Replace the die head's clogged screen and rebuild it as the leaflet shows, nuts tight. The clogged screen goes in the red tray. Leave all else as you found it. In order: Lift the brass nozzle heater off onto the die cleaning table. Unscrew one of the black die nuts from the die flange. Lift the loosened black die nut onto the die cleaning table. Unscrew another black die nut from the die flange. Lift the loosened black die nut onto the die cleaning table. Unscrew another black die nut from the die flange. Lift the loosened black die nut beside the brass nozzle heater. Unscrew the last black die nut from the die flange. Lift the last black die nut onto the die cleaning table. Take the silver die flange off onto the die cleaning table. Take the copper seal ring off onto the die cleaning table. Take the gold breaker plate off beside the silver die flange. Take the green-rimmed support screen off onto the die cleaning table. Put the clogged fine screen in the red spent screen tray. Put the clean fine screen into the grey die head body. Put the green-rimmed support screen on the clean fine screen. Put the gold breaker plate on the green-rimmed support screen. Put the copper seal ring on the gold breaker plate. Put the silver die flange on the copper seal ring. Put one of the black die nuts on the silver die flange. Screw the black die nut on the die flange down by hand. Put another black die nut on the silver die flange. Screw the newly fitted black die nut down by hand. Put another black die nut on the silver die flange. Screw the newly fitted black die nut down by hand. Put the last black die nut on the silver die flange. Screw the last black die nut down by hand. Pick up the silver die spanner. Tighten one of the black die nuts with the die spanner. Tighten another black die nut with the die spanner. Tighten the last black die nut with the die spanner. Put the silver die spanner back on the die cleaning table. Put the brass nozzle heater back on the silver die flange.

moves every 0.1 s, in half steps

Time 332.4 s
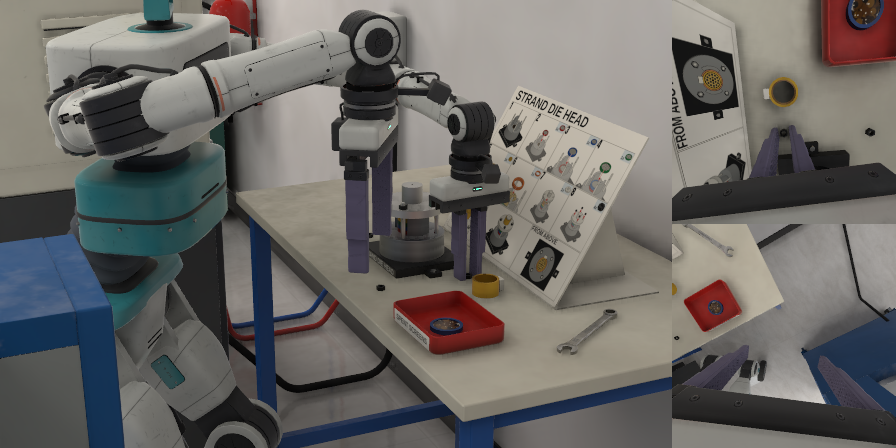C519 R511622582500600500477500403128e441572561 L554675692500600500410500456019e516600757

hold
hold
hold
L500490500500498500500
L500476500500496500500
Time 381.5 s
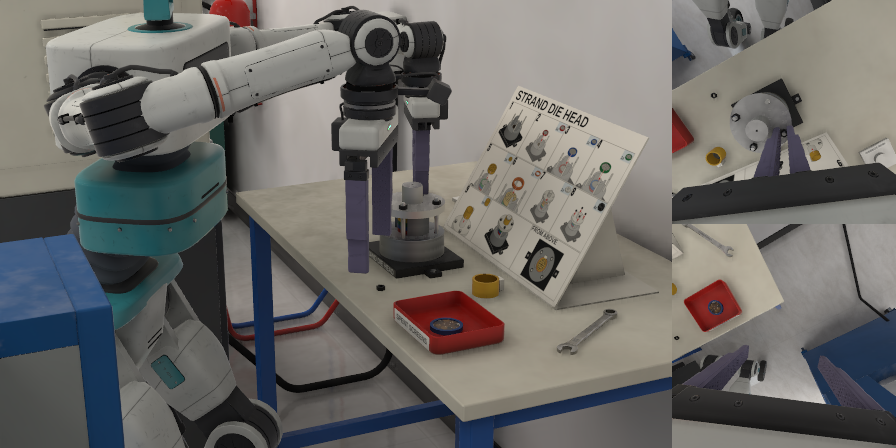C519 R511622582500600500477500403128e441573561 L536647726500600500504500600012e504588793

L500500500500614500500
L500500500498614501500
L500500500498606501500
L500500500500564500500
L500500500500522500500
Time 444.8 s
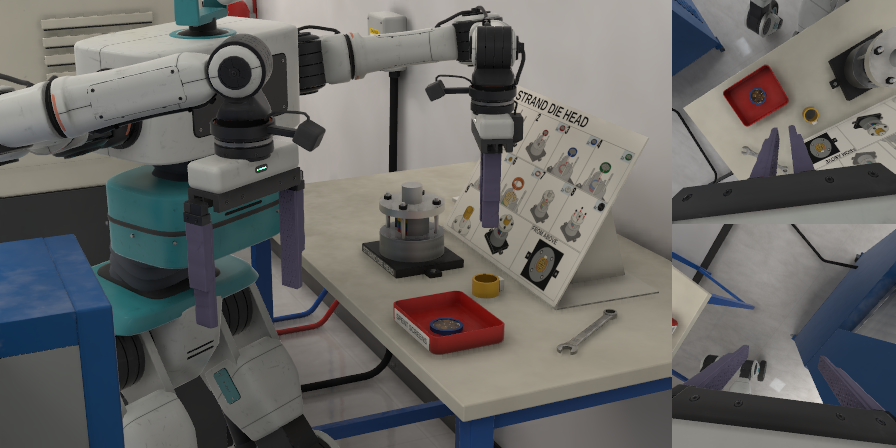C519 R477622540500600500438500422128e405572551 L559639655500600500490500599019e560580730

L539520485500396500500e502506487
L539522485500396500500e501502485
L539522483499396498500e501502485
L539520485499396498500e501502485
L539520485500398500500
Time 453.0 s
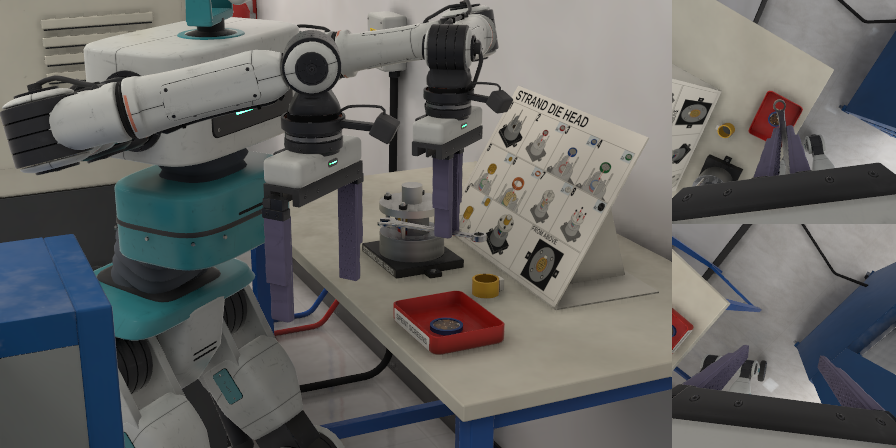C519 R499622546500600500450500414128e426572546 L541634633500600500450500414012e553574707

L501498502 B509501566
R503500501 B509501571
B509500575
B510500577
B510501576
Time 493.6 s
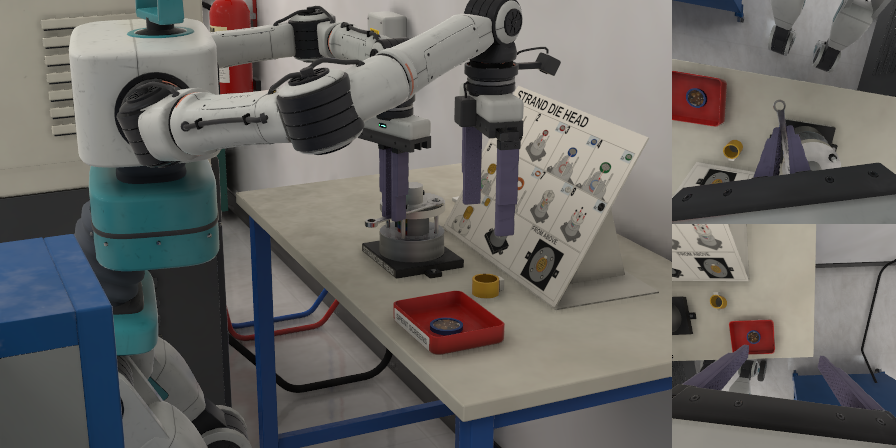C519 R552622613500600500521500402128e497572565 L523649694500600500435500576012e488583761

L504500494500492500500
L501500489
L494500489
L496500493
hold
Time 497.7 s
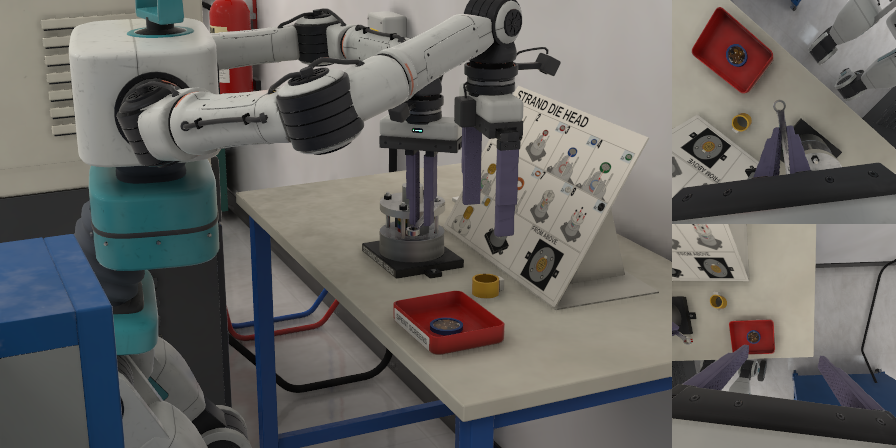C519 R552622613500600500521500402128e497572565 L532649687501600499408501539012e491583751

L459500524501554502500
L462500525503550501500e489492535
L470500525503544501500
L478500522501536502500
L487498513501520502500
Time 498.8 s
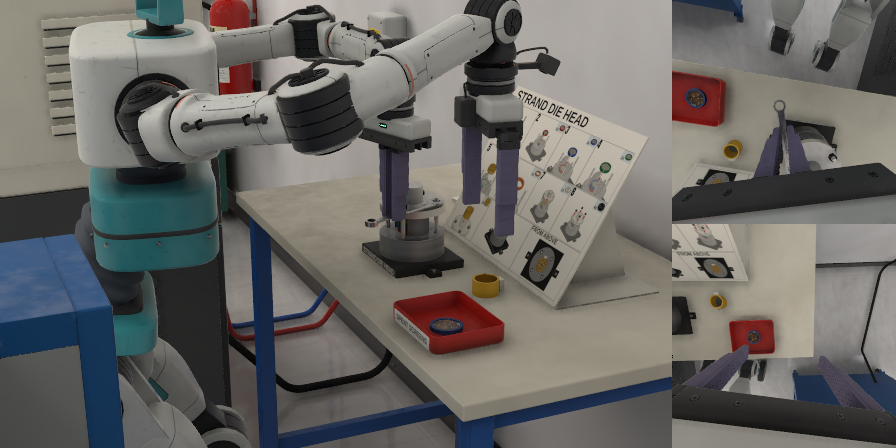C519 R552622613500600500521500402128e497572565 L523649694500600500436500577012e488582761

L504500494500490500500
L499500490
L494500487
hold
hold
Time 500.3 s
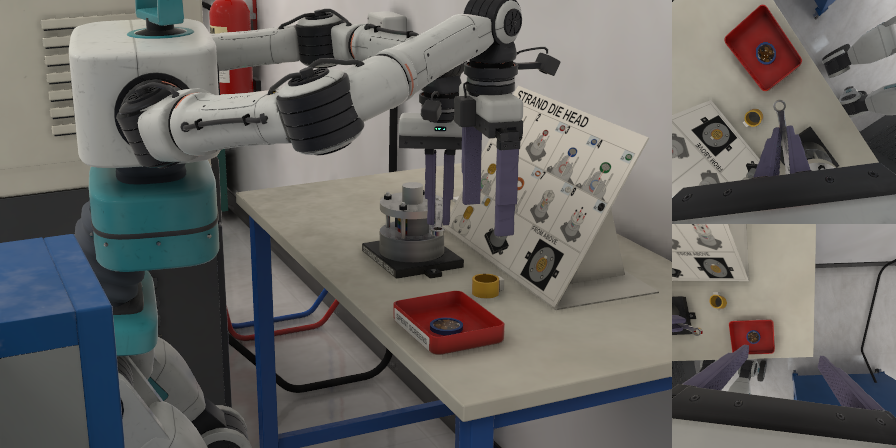C519 R552622613500600500521500402128e497572565 L543647681499600500400499503012e493582737

L554502505499448498500
L528506510501470496500
L510510511501488497500
hold
hold
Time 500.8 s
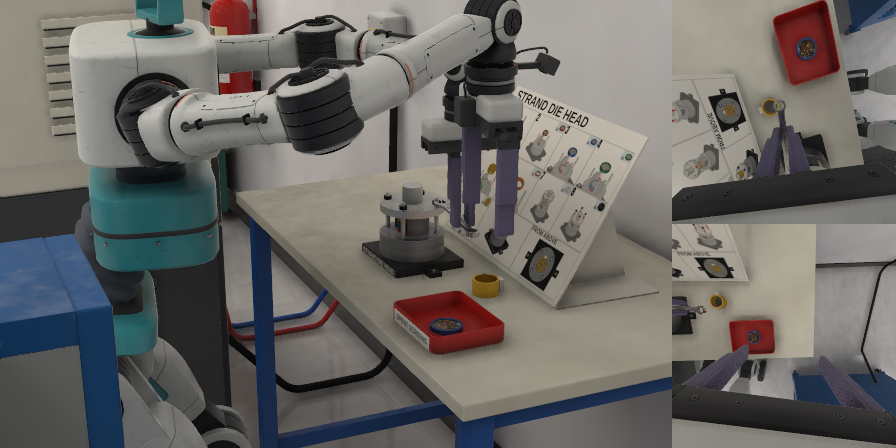C519 R552622613500600500521500402128e497572565 L550648683500600500403500477012e493583732

hold
L499500503
L500502506
L497502509
L493502511
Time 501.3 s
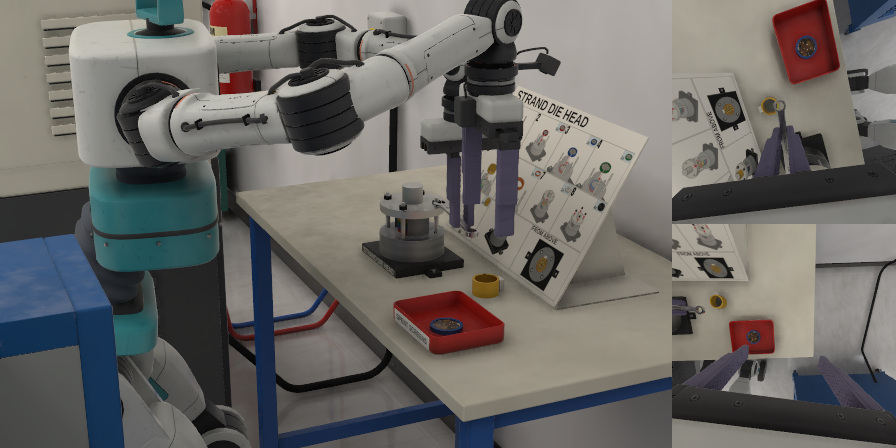C519 R552622613500600500521500402128e497572565 L550648684500600500403500477012e493583733

hold
hold
hold
hold
L496498508
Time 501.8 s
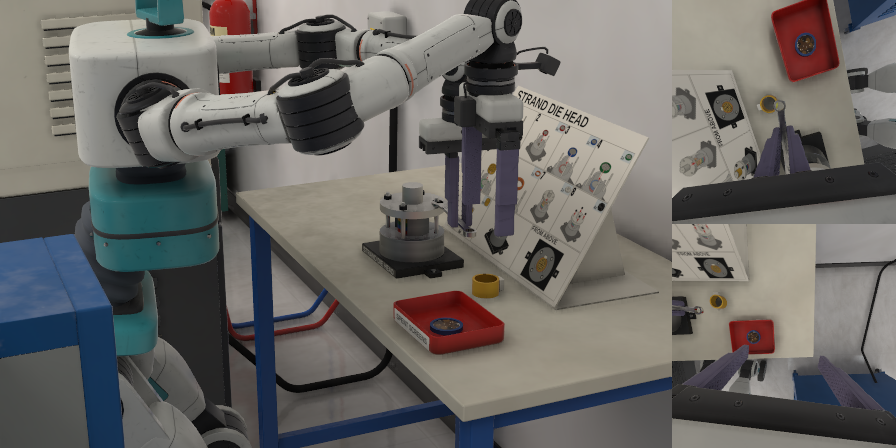C519 R552622613500600500521500402128e497572565 L549649685500600500403500477012e493583735

L489498512500504500500
L479500507500518500500
L468500500500534500500e499496528
L457500497500548500500e498494532
L450500502501558502500e494492538
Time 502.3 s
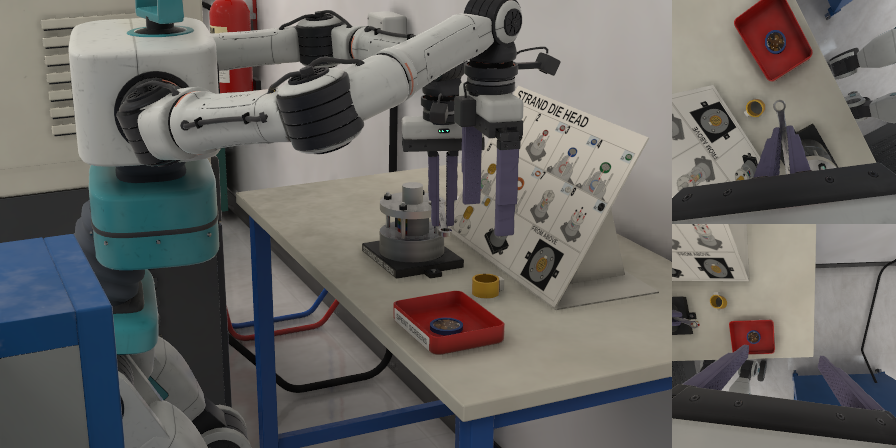C519 R552622613500600500521500402128e497572565 L541649686501600500400501506012e493582743

L447500507501560502500
L449500513501558502500
L457500516501552502500
L465500516501542502500
L480500511501522502500
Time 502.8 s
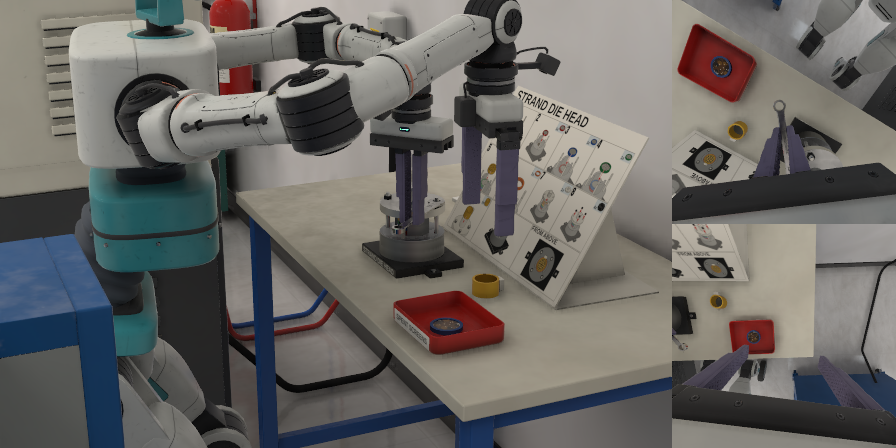C519 R552622613500600500521500402128e497573565 L529649689501600499414501551012e491582753

L493500504501506502500
hold
hold
L485500511501522502500
L471500520503538501500
L480500517503528501500
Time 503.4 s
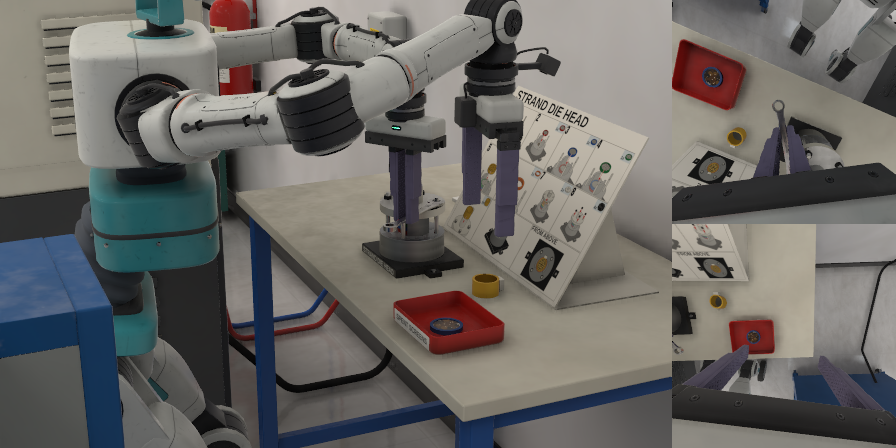C519 R552622613500600500521500402128e497573565 L528649690503600498422503563013e490583757

L482500514504514505500
hold
hold
hold
L478502516504510507500
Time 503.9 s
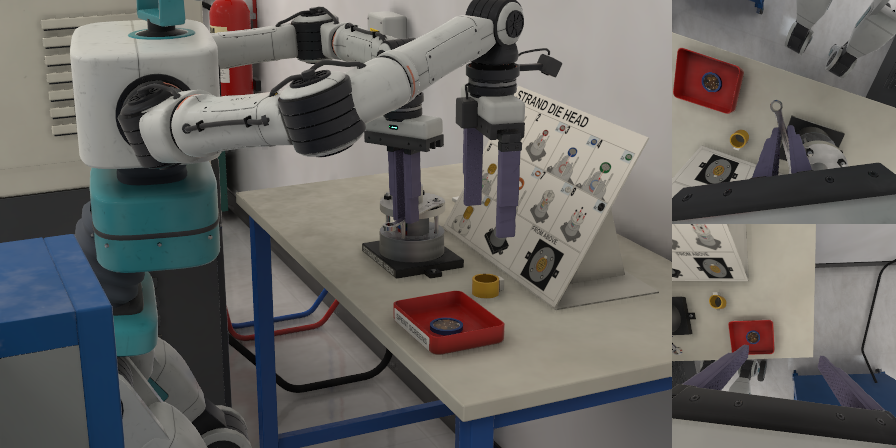C519 R552622613500600500521500402128e497573565 L528648690503600498425504566014e489583758

L473502520504514507500
L473502520507512508500
L473502520
hold
hold
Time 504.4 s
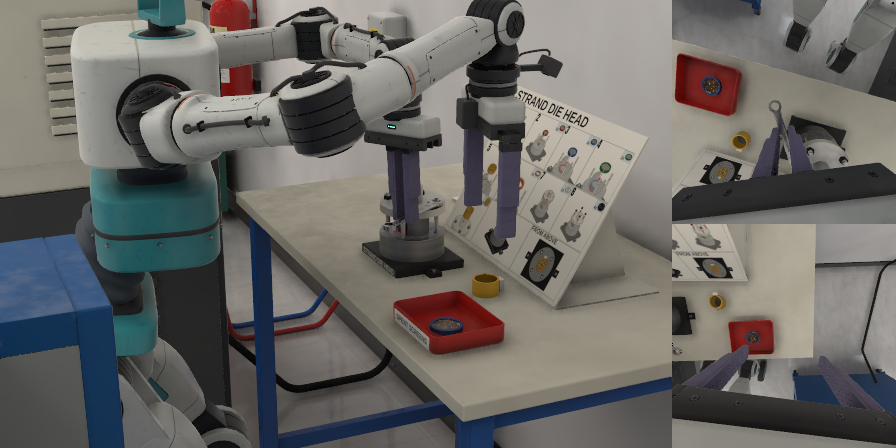C519 R552622613500600500521500402128e497573565 L527648690504600497428505569016e489583759

L490502508508482510500e506494481
L503502497506462511500e511494465
L507502496504472507500
L505500496503490503500
L500500494
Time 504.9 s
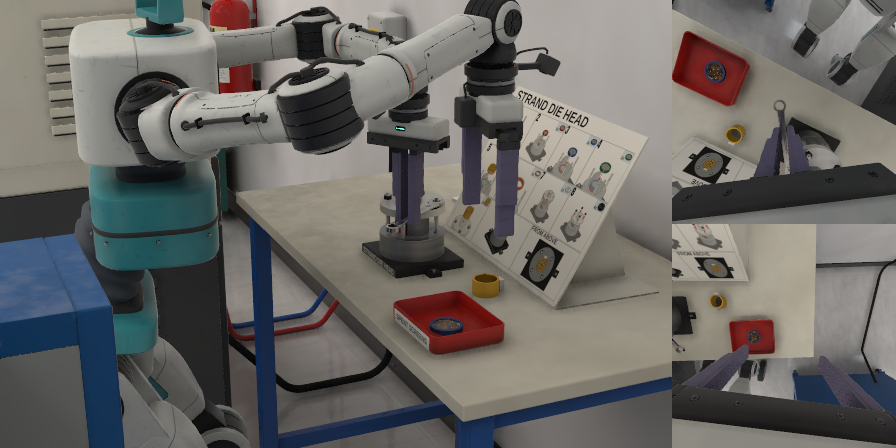C519 R552622613500600500521500402128e497572565 L528649689500600500416500554012e490582755

R499498498 L496500487
R499500498 L496500489
R500500500 L499500496
hold
R501500502
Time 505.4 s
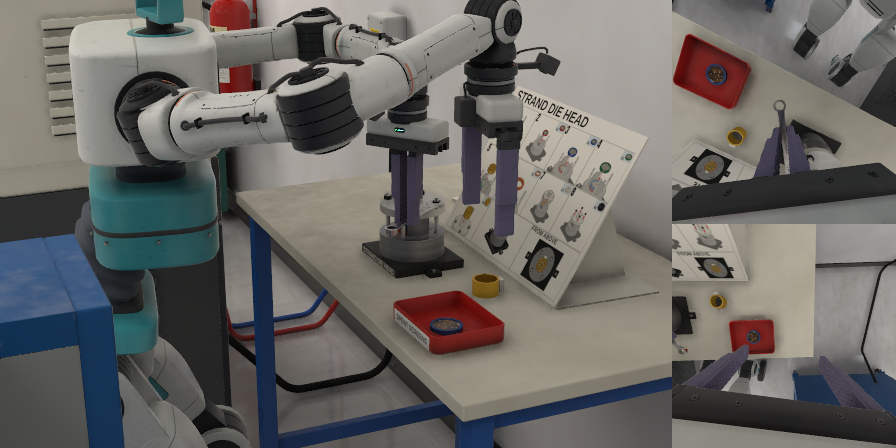C519 R552622613500600500521500402128e497572564 L528649687500600500416500555012e491582753

hold
hold
L497494491
L496484480
L497466484
L499450496
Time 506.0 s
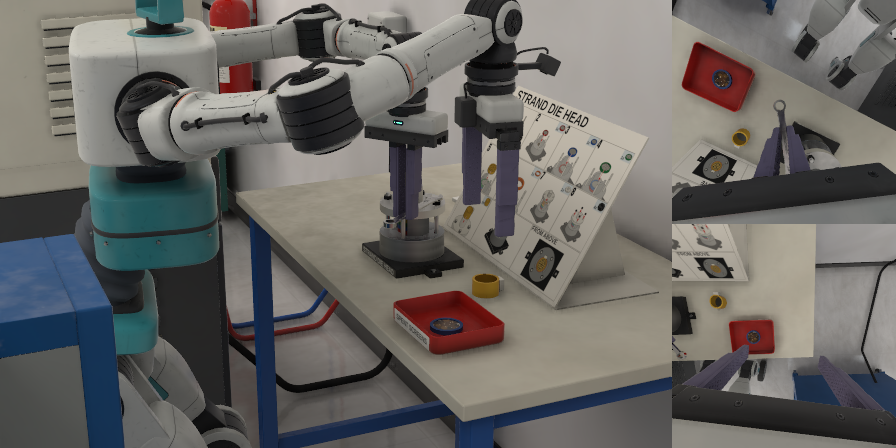C519 R552622613500600500521500402128e497572565 L527643685500600500416500554012e491581751

L496448501500496500500
L489454504500492500500
L462464513500488500500e490476527
L435480521500484500500e485478543
L432504524500482500500
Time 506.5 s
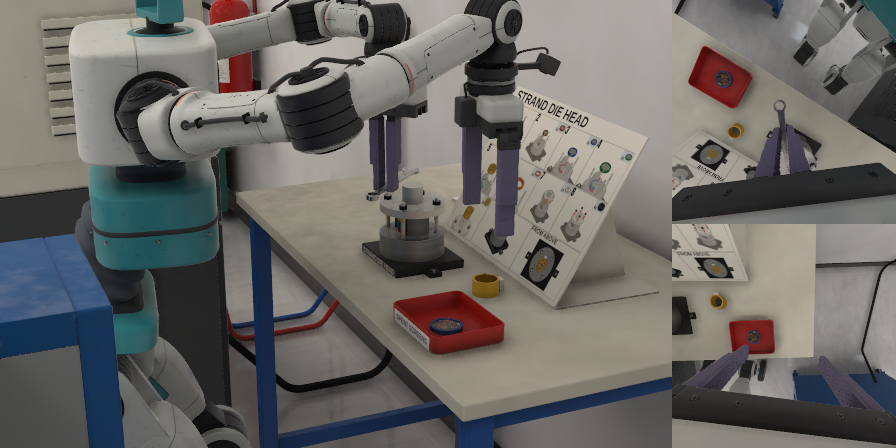C519 R552622613500600500521500402128e497572565 L517634688501600500411501545012e489574756

L441528519501484502500
L466552511501488504500
L487564504
R500500500 L499552509
L502530512
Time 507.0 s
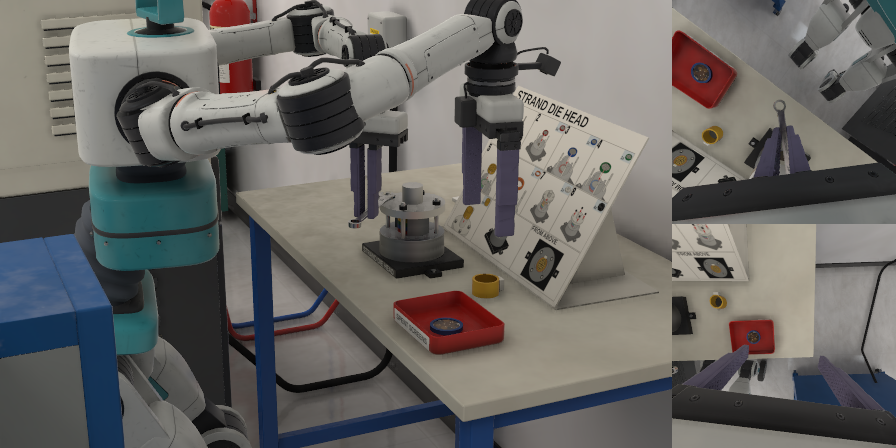C519 R552622613500600500521500402128e497572565 L511647691500600500408500539012e488580762

L501512508
L501504504
hold
L500500500
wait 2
L501500502
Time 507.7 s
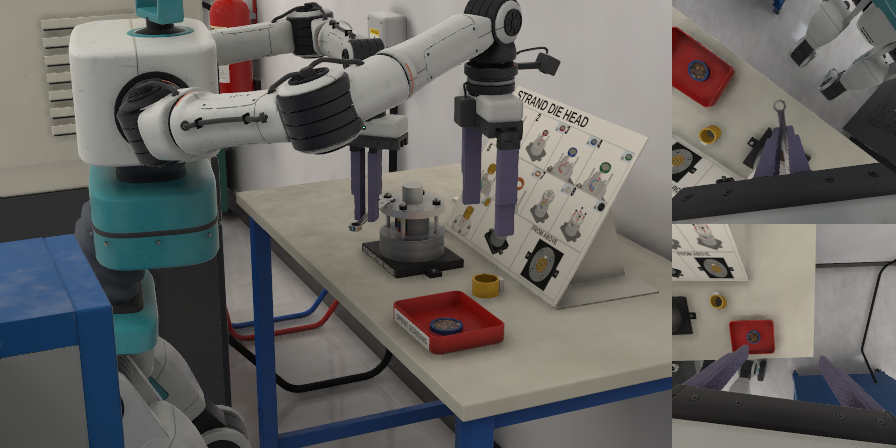C519 R552622613500600500521500402128e497572565 L511648692500600500408500539012e487582763

L499500504
L499500509
L499500511
L501500508
L501500502500498500500
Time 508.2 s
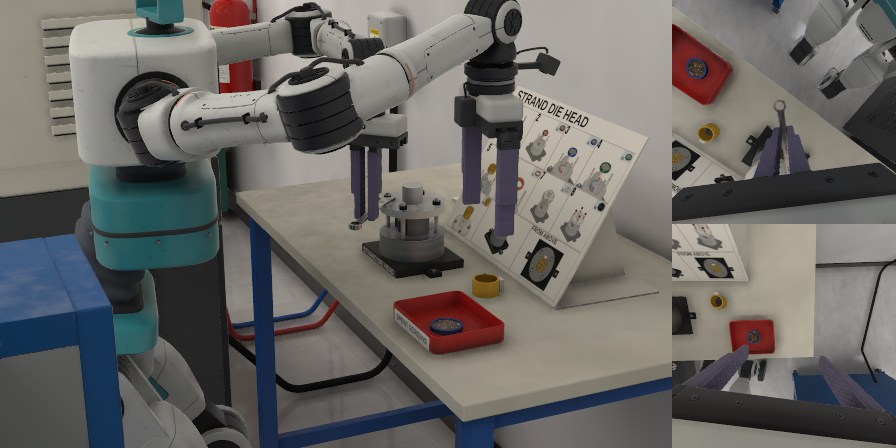C519 R552622613500600500521500402128e497572565 L511648694500600500408500539012e487582765

hold
hold
hold
L501500508
L499500517500502500500
L487500519500516500500
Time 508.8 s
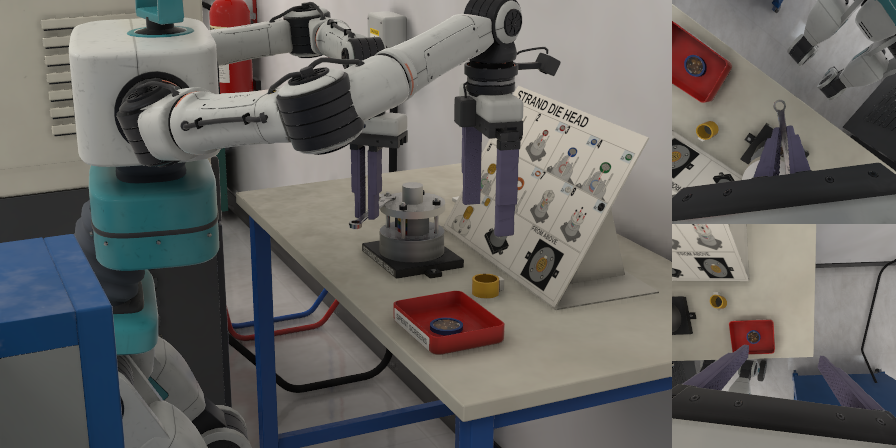C519 R552622613500600500521500402128e497572565 L511649696500600500409500541012e486582767

L472498518500534500500e489496523
L461498523501548502500e483496533
L458498531501558502500e480502536
L458500539503562501500e476502542
L464500544503562501500e475500538
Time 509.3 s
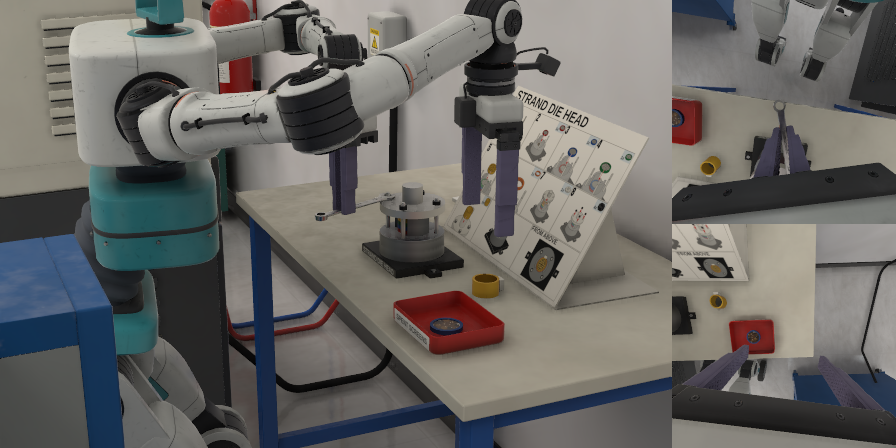C519 R552622613500600500521500402128e497572565 L501649704501600499441501581012e481582776

L470498548503562501500
L475498551503562501500
L482498554503562501500
L487498557503562501500
L494500559503564501500
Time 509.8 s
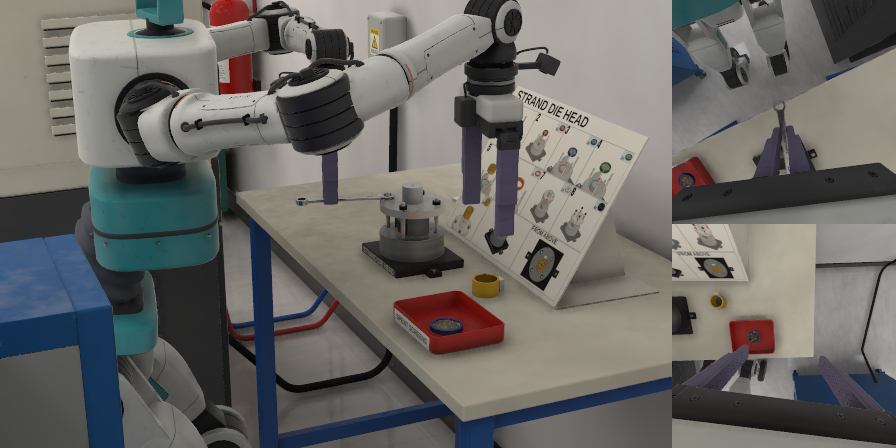C519 R552622613500600500521500402128e497572565 L495648718500600499497501600012e471584788

L500500559502564499500e463500533
L509500558502562499500e465498528
L514500556504562499500e468500525
L518500549504554499500
L517498539504544499500
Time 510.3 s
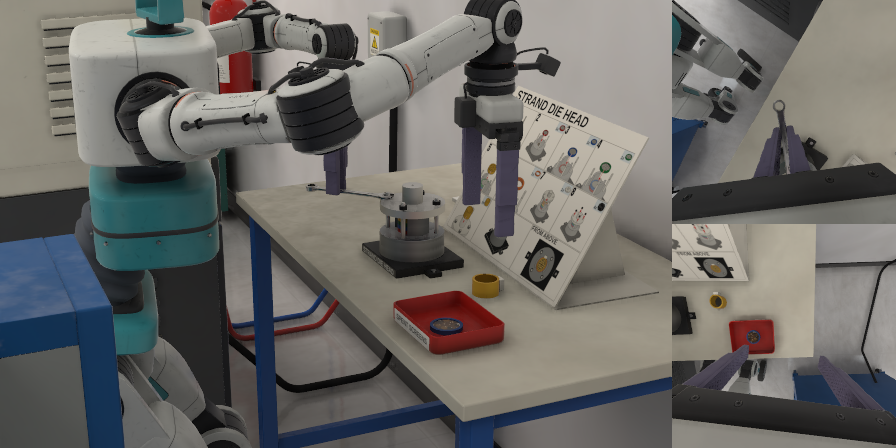C519 R552622613500600500521500402128e497572564 L498649731499600499550502587012e461585797

L512498523504526499500
hold
hold
hold
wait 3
L497500499502494499500
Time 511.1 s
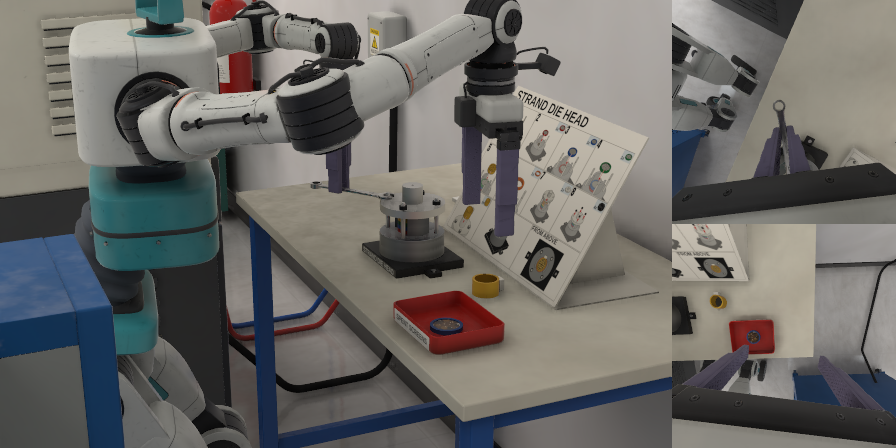C519 R552622613500600500521500402128e497572565 L499648733500600500556501583012e460585797

L494500496502488499500
L489500497
L488500502
L492498503
hold
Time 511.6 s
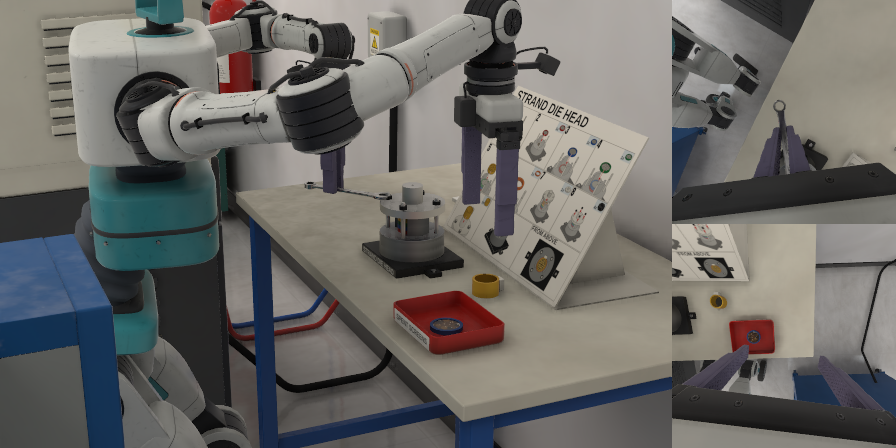C519 R552622613500600500521500402128e497572565 L497648733500600500552500585012e460585798

L500500500500498500500
hold
hold
L487498500500496500500
L473496496500490500500
L473494475500470500500
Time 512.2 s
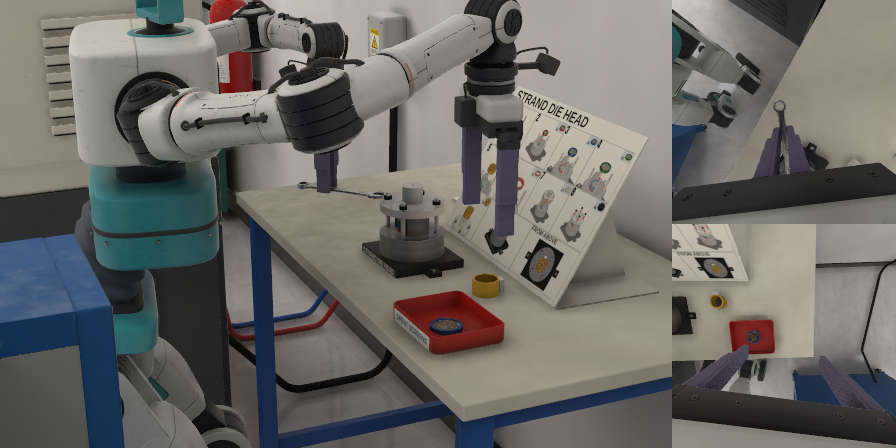C519 R551622613500600500521500402128e497572565 L493648732500600500546500589012e459585799

L481496447500446500500
L488496420500426500500e560486453
L498494404498410501500e572478432
L515494398498402501500
L533496401498398501500
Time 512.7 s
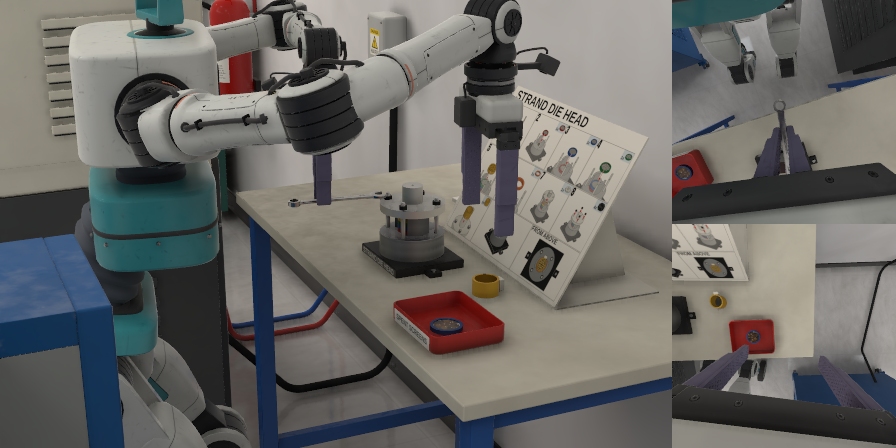C519 R551622613500600500521500402128e497573565 L493647708499600500468500595012e475581784

L552498409500398500500
L569498421499398498500
L584498436499398498500e536488429
L594500452499398498500
L587500471499412496500
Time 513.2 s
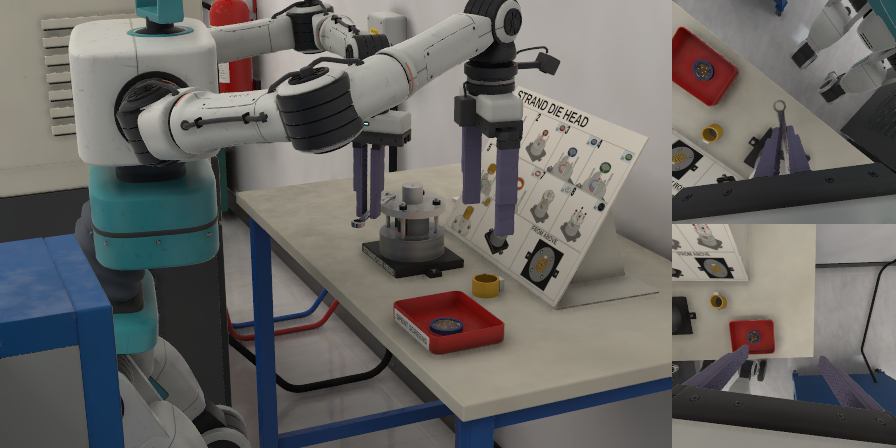C519 R552622613500600500521500402128e497572565 L514647690499600500404499528012e488579761

L572500489499432496500
L546504504499458498500
L520510510499480498500
L505508509
L499502504502498499500
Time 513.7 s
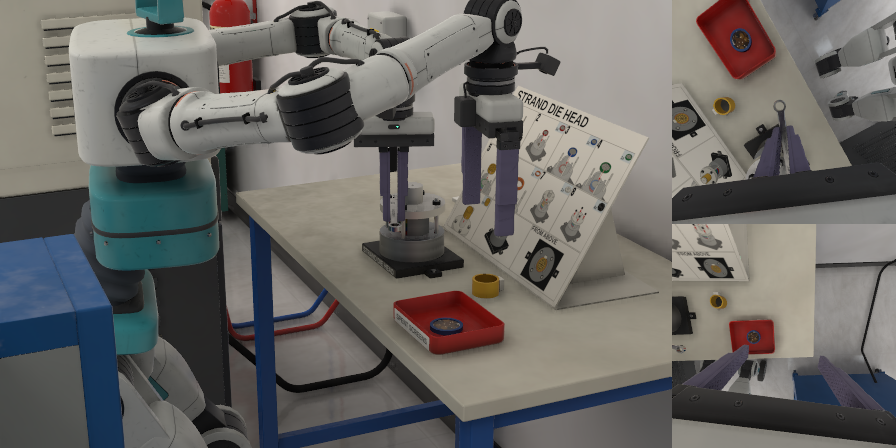C519 R552622613500600500521500402128e497572565 L522648690500600499400500501012e489580758

L501500502
hold
hold
hold
L498502501
L497502503
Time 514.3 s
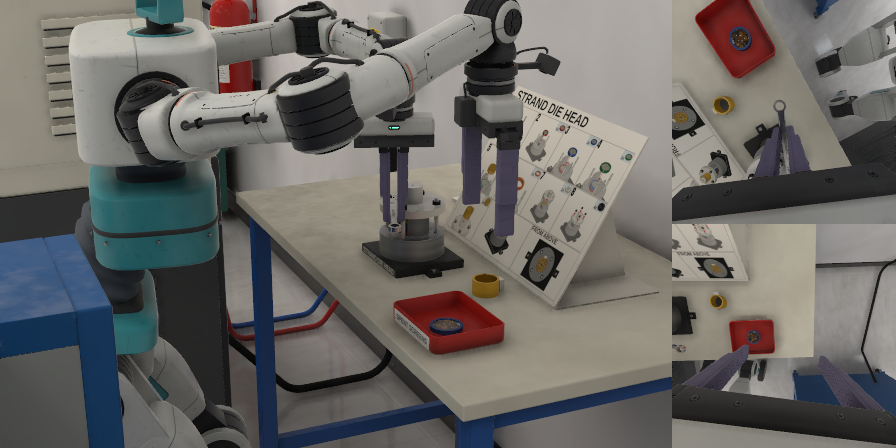C519 R552622613500600500521500402128e497572565 L522648690500600500400500501012e489580758

L497502509
L497502511
hold
L499500503
hold
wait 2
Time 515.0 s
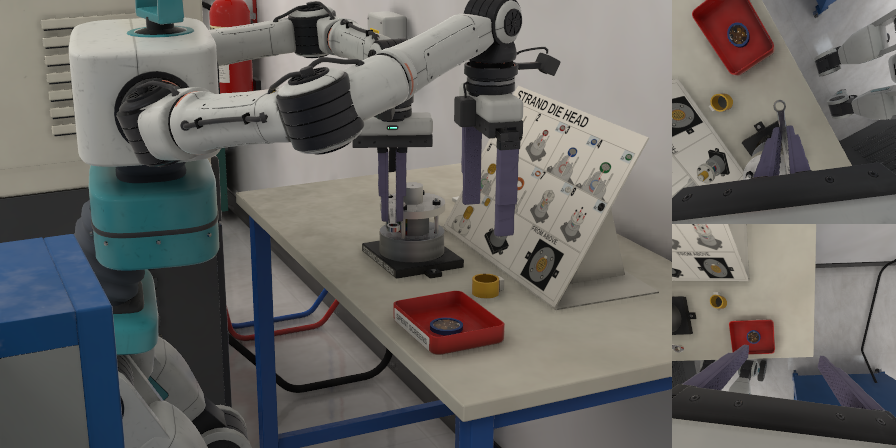C519 R552622613500600500521500402128e497572565 L522649692500600500400500501012e489581760

L498498507
L494500515500502500500
L481500513500520500500e492494520
L468500506500536500500
L473498502501528502500
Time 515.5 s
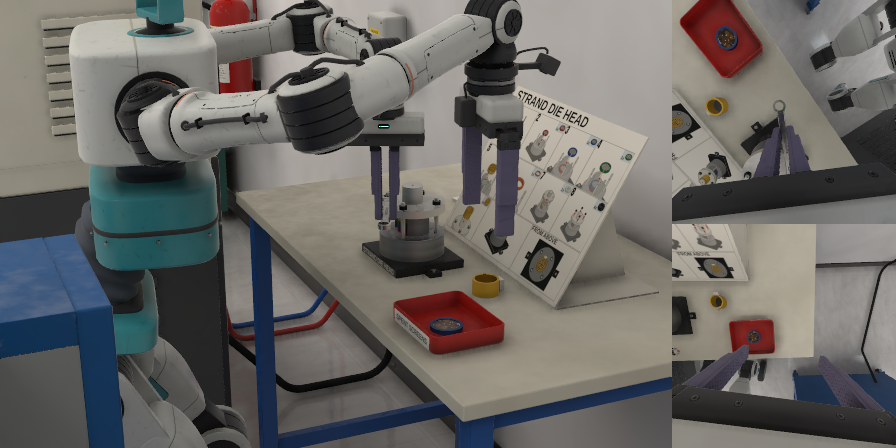C519 R552622613500600500521500402128e497572565 L518649694501600500401501513012e487580763

hold
L492500501501506502500
hold
hold
hold
hold
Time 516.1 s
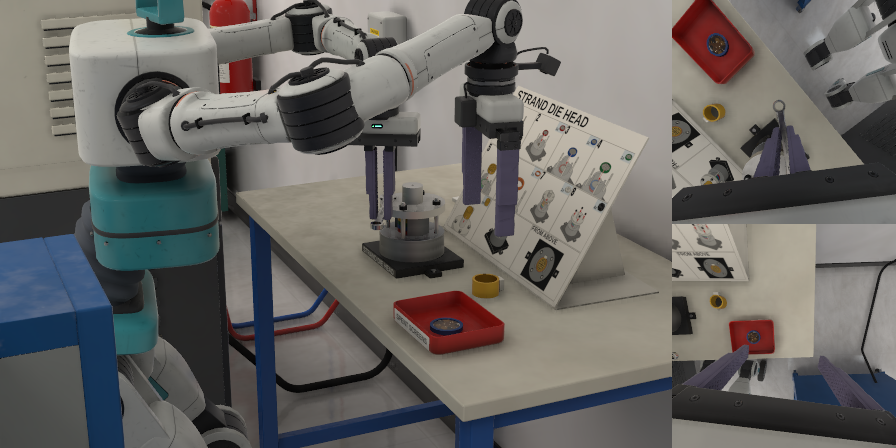C519 R552622613500600500521500402128e497572565 L517649694501600499402501518012e487580764

L477500506501524502500
L461500511501540502500
L471500508501530502500
L487500504
hold
hold
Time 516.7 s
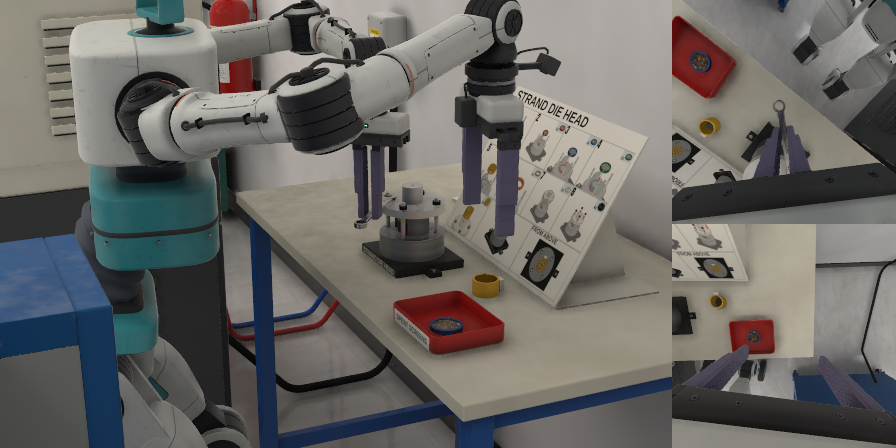C519 R552622613500600500521500402128e497572565 L513649696501600499407502536012e486581767

hold
L478500509503524503500
L463500516503540503500
L471500514503530501500
hold
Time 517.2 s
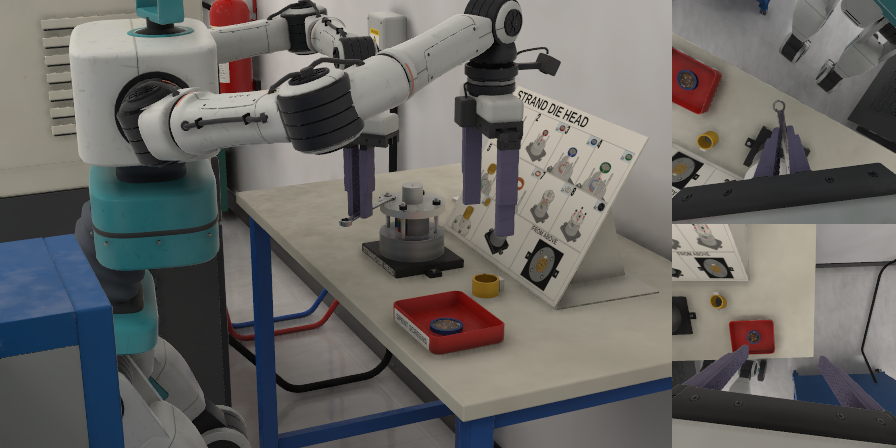C519 R552622613500600500521500402128e497572565 L509649697501600499415502552012e484581770

hold
hold
L479500513501524504500
L468500523501540502500e485496526
L475500519501530502500
hold
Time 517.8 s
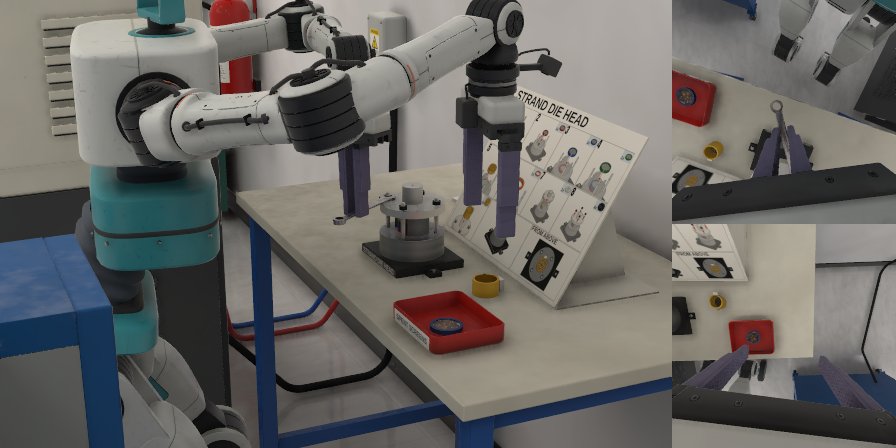C519 R552622613500600500521500402128e497572564 L507648699503600497424505565015e483581773

L478500516507508508500
hold
L478502516
hold
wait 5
L491502505507484508500
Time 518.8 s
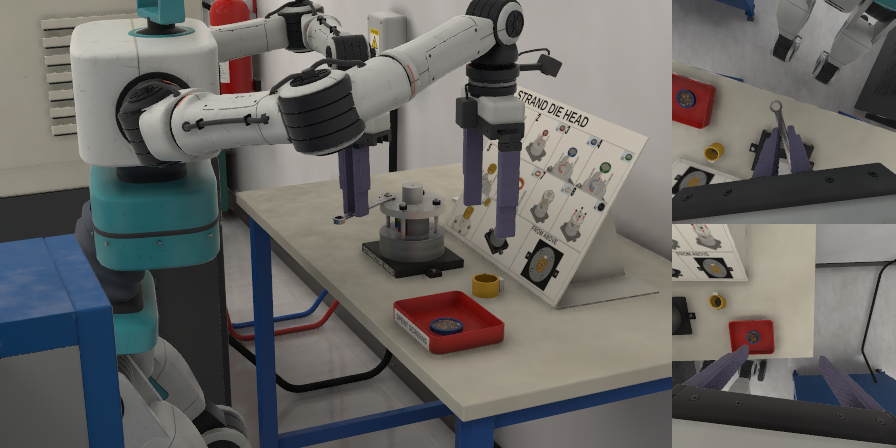C519 R552622613500600500521500402128e497572565 L507648699503600497425504566015e482581773

L503502497507468508500
L507502496504478505500
L505500496501492502500
L498500494
L496500489
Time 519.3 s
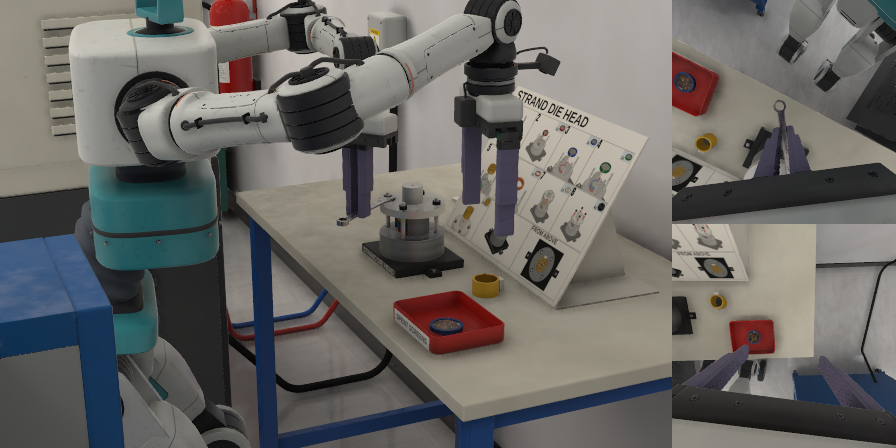C519 R552622613500600500521500402128e497572565 L508649697500600499415501553012e484581769

L496500489
hold
L500500500
hold
hold
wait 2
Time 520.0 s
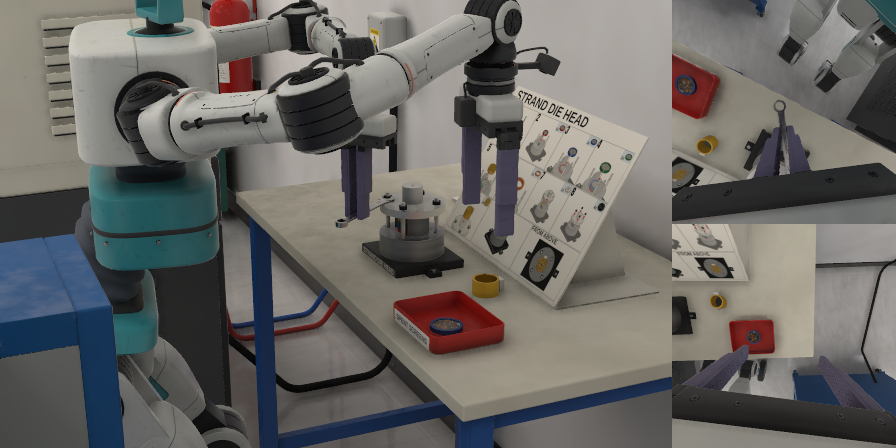C519 R552622613500600500521500402128e497572565 L507649696500600500415500553012e485581768

L496494489
L494486481
L496466487
L501450496
L501448502500502500500
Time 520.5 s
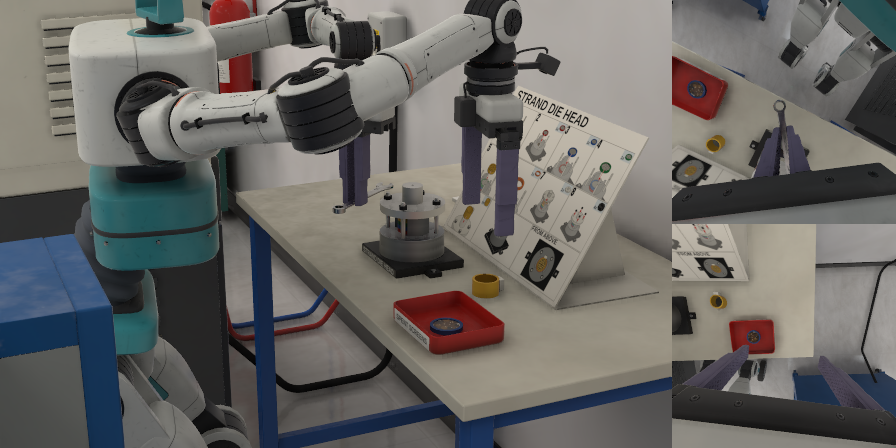C519 R552622613500600500521500402128e497572565 L507640693500600499415500553012e486577766

L500454513500506500500
L503466541500510500500
L505480572500514500500e468490555
L505490597500516500500
L506496608502518499500
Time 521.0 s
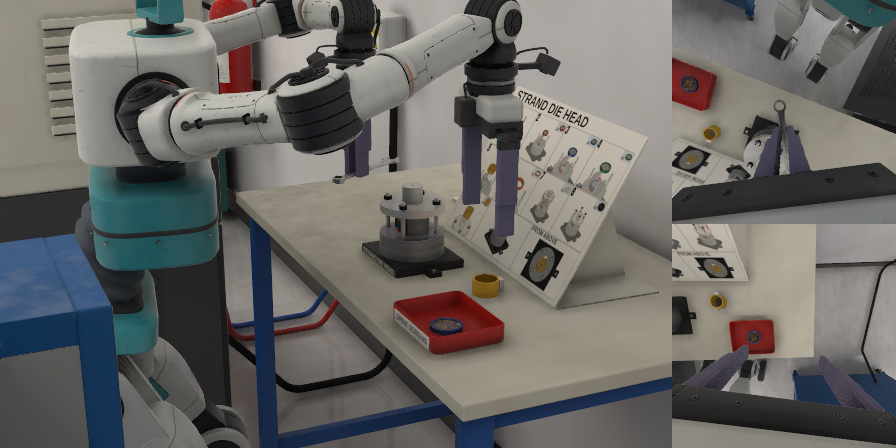C519 R552622613500600500521500402128e497572565 L507634711500600499423501563012e478574778

L504500589503514501500
L503500560503508501500
L501500529
L501500508500502500500
hold
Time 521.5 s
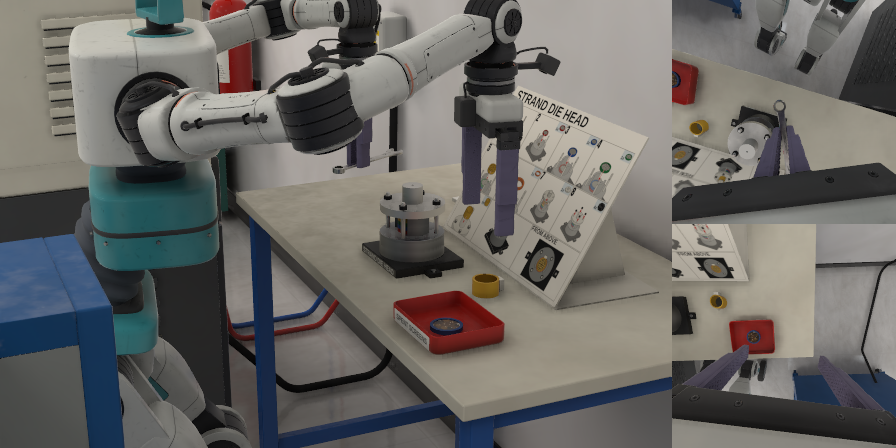C519 R552622613500600500521500402128e497572565 L508634722500600499427500568012e471577787

hold
L500500500
B501500495
B502500485
B504500474
L501500497 B505500464
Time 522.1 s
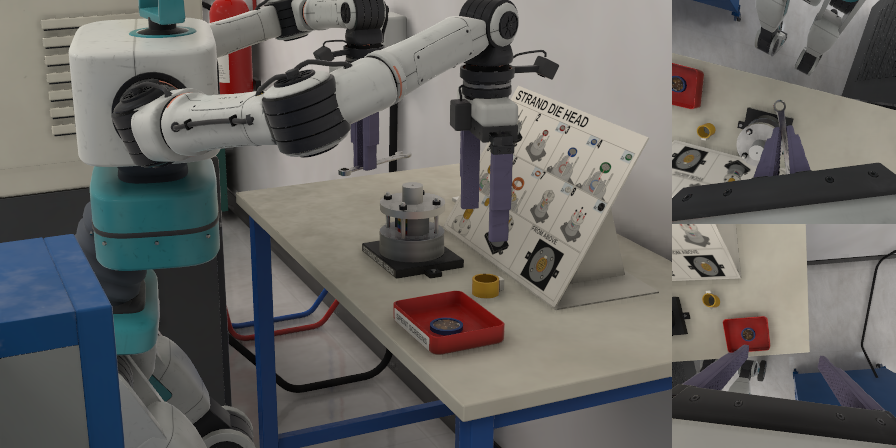C519 R549622606500600500515500401128e493572561 L512634717500600499431500572012e477577785

R499500498 B505500455
B506500446
R499500496 B507499439
B508499433
B509499429
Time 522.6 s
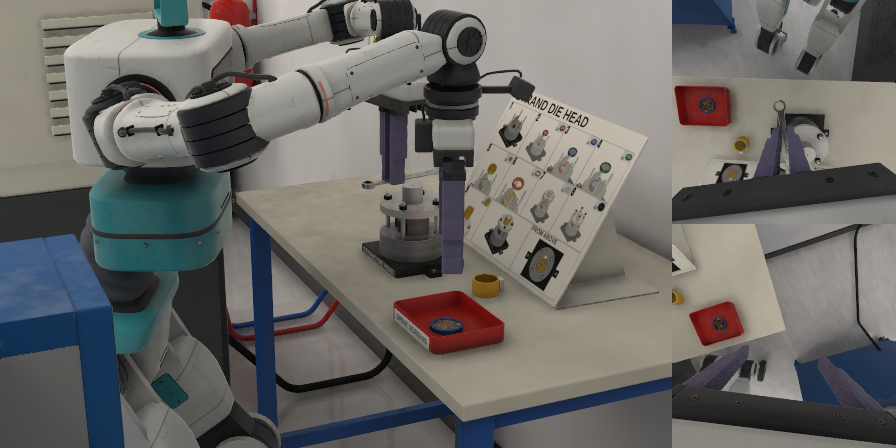C519 R534622577500600500492500400128e471572548 L524634694499600499449500586012e503577769

R498500501 L499500498 B509500425
B509500423
B509499422
L500498500 B510499423
B509499426
